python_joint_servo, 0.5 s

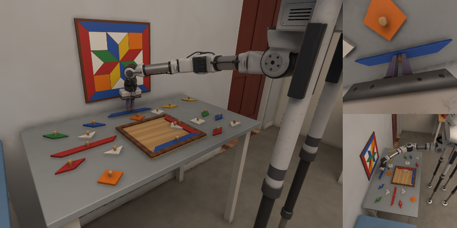R joints 6 81 -95 51 -104 74 -125, 915 219 32, 20 -3 -98, 12 99 -1, 12. Torso joints 645. Base. Camera -56 736 449, 70 -60 -38, -64 -77 3
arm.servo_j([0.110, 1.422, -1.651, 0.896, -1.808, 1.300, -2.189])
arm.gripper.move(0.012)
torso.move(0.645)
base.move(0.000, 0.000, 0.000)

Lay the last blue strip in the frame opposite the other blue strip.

arm.servo_j([0.132, 1.488, -1.630, 1.010, -1.811, 1.439, -1.764])
arm.gripper.move(0.000)
